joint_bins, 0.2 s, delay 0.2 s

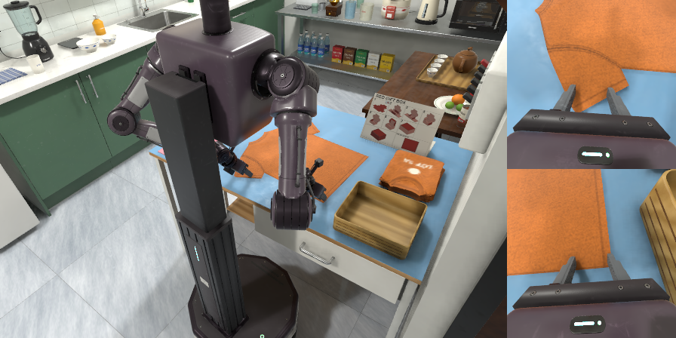R joints -39 25 -29 110 26 -33 17, 295 -176 817, 57 0 -82, 0 -100 0, 59. L joints -45 24 -39 111 39 -26 11, 224 139 819, 57 0 -82, 0 -100 0, 59. Torso joints 880. Base. Camera -542 -674 1739, 55 54 -63, 67 -74 -6

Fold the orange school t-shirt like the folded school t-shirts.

128 128 128 128 128 128 128 137 129 128 128 128 128 128 128 137 128 128 128 128
